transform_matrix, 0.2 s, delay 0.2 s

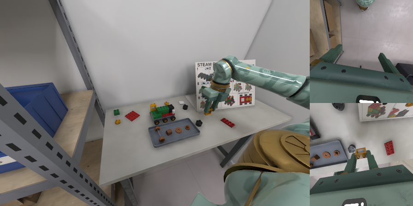R 319 -535 96, -1 -1 -100, -40 -92 1, 31. L 225 463 152, 0 -1 -100, -86 50 0, 110. Base. Head -42 36. Camera 205 -59 429, 60 -54 -59, -67 -74 0
right matrix: 0.917 -0.400 -0.007 0.319 -0.400 -0.917 -0.007 -0.535 -0.003 0.009 -1.000 0.096; gripper: 0.031
left matrix: -0.503 -0.864 -0.005 0.225 -0.864 0.503 -0.007 0.463 0.009 0.000 -1.000 0.152; gripper: 0.110
base: 0.000 0.000 0.000
head: -0.733 0.627

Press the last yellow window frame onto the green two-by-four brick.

right matrix: 0.920 -0.392 -0.013 0.395 -0.392 -0.920 -0.001 -0.452 -0.012 0.006 -1.000 0.114; gripper: 0.021
left matrix: -0.503 -0.864 -0.005 0.225 -0.864 0.503 -0.008 0.463 0.009 0.000 -1.000 0.152
head: -0.733 0.626
